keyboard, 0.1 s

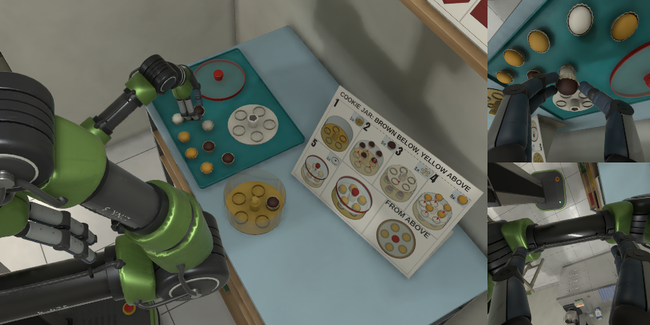R -266 541 223, 0 100 0, 99 0 17, 126, tips 0 -75 146, 12 74 147, -12 74 147. L -154 1131 916, 28 96 -4, 17 0 98, 30, tips 0 23 145, 12 -23 146, -12 -24 147. Base. Camera 2037, -1 84 54, 100 2 0

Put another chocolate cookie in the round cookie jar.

L> d13 r3 s24 e5 x15 thumb 0 -2 0 index 0 2 0 middle 0 1 -1
